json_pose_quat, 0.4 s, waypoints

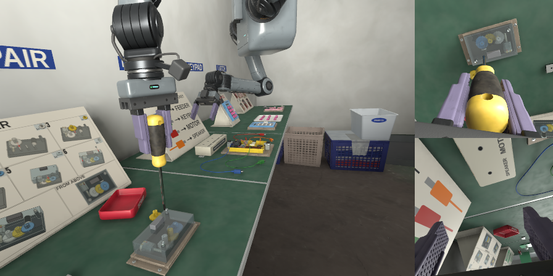R 291 49 160, 35 51 -79, -82 58 0, 94. L 396 625 207, 0 0 -100, 78 62 0, 36. Base. Camera 309 1042 320, -3 -97 -25, -100 5 -7
{"right": {"position": [0.291, 0.049, 0.160], "rotation": [0.289, -0.434, 0.839, 0.152], "gripper": 0.094}, "left": {"position": [0.396, 0.625, 0.207], "rotation": [0.002, -0.434, -0.901, 0.002], "gripper": 0.036}, "base": [0.000, 0.000, 0.000]}

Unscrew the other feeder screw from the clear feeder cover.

{"right": {"position": [0.291, 0.049, 0.161]}, "left": {"position": [0.393, 0.660, 0.207], "rotation": [0.002, -0.791, -0.612, -0.001], "gripper": 0.000}}
